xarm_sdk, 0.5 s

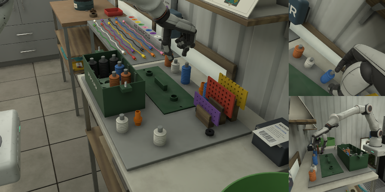R 821 195 156, 10 2 -99, 98 16 10, 24, tips 21 35 176, 21 98 178, 9 61 105, -14 57 94, -30 55 84. Base. Camera 321 -763 612, 30 80 -52, 94 -35 0
arm.set_servo_cartesian([820.5, 194.7, 155.7, 174.1, 0.0, 99.2])
arm.set_gripper_position(149)
arm.move_thumb(21.1, 34.8, 176.5)
arm.move_index(21.1, 98.5, 178.4)
arm.move_middle(9.3, 61.4, 105.0)
arm.move_ring(-14.0, 57.3, 93.9)
arm.move_little(-30.1, 55.5, 84.2)
base.move(0.0, 0.0, 0.0)

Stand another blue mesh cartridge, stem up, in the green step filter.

arm.set_servo_cartesian([869.1, 196.1, 137.3, 172.7, 0.8, 92.8])
arm.set_gripper_position(147)
arm.move_thumb(21.0, 34.2, 176.5)
arm.move_index(21.0, 97.9, 178.3)
arm.move_middle(9.2, 61.1, 104.9)
arm.move_ring(-14.0, 57.3, 93.4)
arm.move_little(-30.5, 56.0, 84.1)
base.move(-0.1, 0.0, 0.0)
